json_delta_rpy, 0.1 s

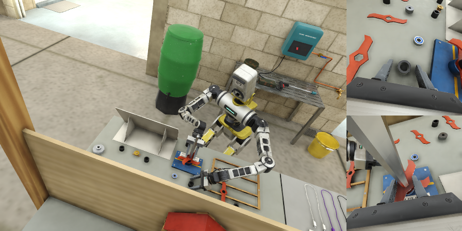R 547 78 86, 61 41 -68, 56 -83 0, 41. L 638 210 22, 51 -52 -68, -72 -70 0, 60. Base. Camera 1323 533 1169, -56 -50 -66, -76 63 18

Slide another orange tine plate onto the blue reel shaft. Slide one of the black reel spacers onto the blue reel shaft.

{"right": {"position": {"x": 0.0, "y": 0.0, "z": -2.8}, "grip": 0.28}}
